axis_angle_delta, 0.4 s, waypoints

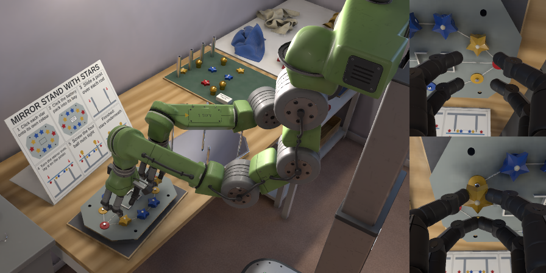R 480 193 91, 12 0 -99, -5 100 -1, 15, tips 18 -16 145, 18 16 145, -18 5 142, -18 -5 142. L 472 350 112, 12 -2 -99, -4 100 -2, 34, tips 19 25 147, 18 -25 146, -18 -25 147, -18 24 146. Base. Camera -173 1073 1172, 37 -68 -64, -84 -54 8

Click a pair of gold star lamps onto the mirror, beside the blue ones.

right position: 0.0 -0.1 -3.1; rotation: 0.88 -0.46 -0.10 0.1; gripper: 0.1; thumb: 0.0 2.9 -1.6; index: 0.0 -4.0 -2.5; middle: 0.0 -2.7 -1.9; ring: 0.0 2.8 -1.8
left position: 0.0 0.0 0.0; gripper: 3.4; thumb: 0.0 0.0 0.0; index: 0.0 0.0 0.0; middle: 0.0 0.0 0.0; ring: 0.0 0.0 0.0
base: 0.0 0.0 0.0
